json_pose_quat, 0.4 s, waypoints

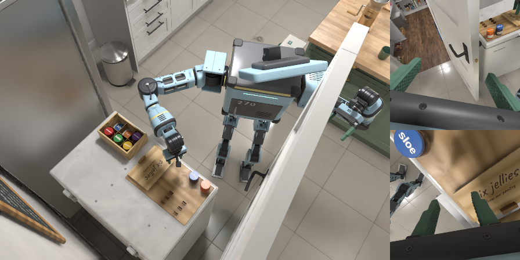R 417 -373 1000, -2 -3 -100, 61 -79 1, 54. L 269 338 1285, 67 -55 -50, -74 -54 -39, 110. Base. Camera 1090 -185 2589, -48 -6 -88, -17 98 2
{"right": {"position": [0.417, -0.373, 1.000], "rotation": [0.010, 0.947, 0.322, -0.014], "gripper": 0.054}, "left": {"position": [0.269, 0.338, 1.285], "rotation": [0.054, 0.724, -0.475, 0.497], "gripper": 0.110}, "base": [0.000, 0.000, 0.000]}

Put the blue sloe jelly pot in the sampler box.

{"right": {"position": [0.460, -0.276, 0.988], "rotation": [0.008, 0.993, 0.106, -0.056]}, "left": {"position": [0.268, 0.338, 1.285], "rotation": [0.054, 0.724, -0.475, 0.498]}}
